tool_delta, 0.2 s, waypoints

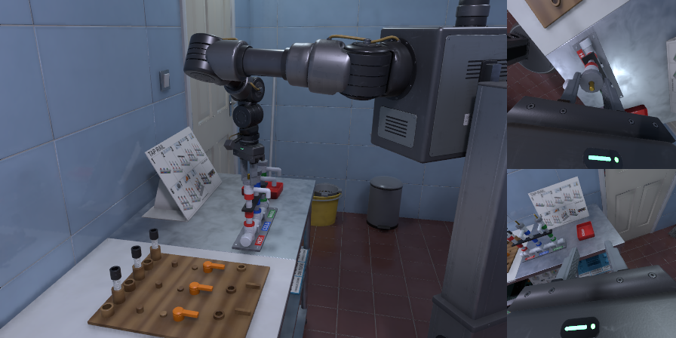R 472 388 1532, -86 34 37, 39 0 92, 48. L -18 455 1206, 0 100 -1, -58 0 82, 39. Camera 682, 0 33 94, 100 1 0

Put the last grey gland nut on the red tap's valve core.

R500500501 L500500503500500564490
